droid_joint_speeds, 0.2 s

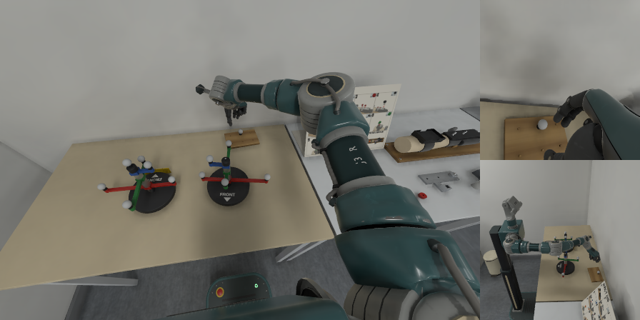R joints 94 13 -112 60 -115 68 -91, 732 -66 154, 0 0 -100, 85 -52 0, 40, tips 15 19 124, 23 74 125, 7 75 125, -10 40 66, -21 39 59. Torso joints 798. Base. Head -8 52. Camera 130 -13 632, 61 -8 -79, -14 -99 0

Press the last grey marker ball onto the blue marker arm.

[-0.33, -0.20, 0.03, -0.95, 0.09, -0.42, -0.57, 0.58, 0.000, 0.000, 0.000, 0.000, 0.000, 0.000, 0.000, 0.000, 0.000, 0.000, 0.000, 0.000, 0.000, 0.000, 0.000, 0.000, 0.000, 0.000, 0.00, 0.00, 0.00]
